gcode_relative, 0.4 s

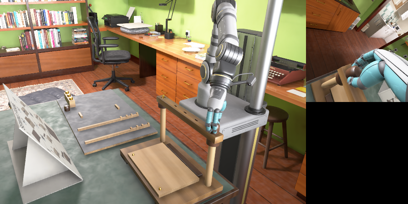R 358 345 246, -2 0 -100, 88 47 -1, 22, tips 12 24 104, 20 58 105, 5 58 105. Base. Camera 827 816 620, -44 -79 -42, -87 49 0

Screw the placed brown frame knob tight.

G91 G1 X-0.1 Y1.2 Z0.8 A-0.2 B0.0 C-45.8 S7.5
